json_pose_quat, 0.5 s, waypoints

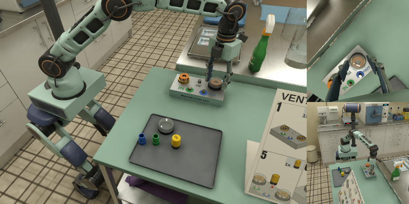R 616 238 933, 1 0 -100, 91 -41 1, 66. Base. Camera 691 -461 1452, -34 64 -69, 90 44 -3
{"arm": {"position": [0.616, 0.238, 0.933], "rotation": [0.003, 0.838, 0.545, 0.003], "gripper": 0.066}, "base": [0.000, 0.000, 0.000]}

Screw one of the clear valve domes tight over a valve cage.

{"arm": {"position": [0.615, 0.238, 0.933], "rotation": [0.002, 0.429, 0.903, 0.003]}}
